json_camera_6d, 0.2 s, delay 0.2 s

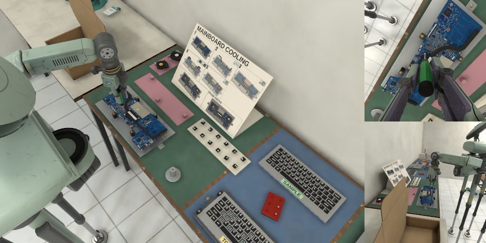R -245 -97 1093, 1 59 81, 27 -78 56, 20. Base. Camera 974, 0 -59 -81
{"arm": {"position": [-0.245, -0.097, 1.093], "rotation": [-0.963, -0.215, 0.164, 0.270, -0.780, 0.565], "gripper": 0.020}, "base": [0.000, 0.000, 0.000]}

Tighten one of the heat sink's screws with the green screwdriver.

{"arm": {"position": [-0.246, -0.094, 1.097], "rotation": [-0.694, -0.579, 0.427, 0.719, -0.563, 0.407], "gripper": 0.000}, "base": [0.000, 0.000, 0.000]}
